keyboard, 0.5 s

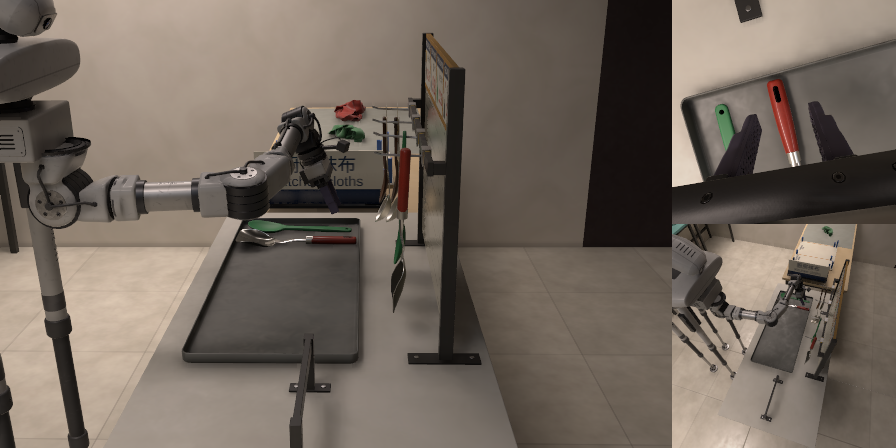R -11 575 1756, 38 92 -4, -8 -1 -100, 48. Base. Camera 686, 0 34 94, 100 1 0

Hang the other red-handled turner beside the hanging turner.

> a7 f37 w10 i1 j11
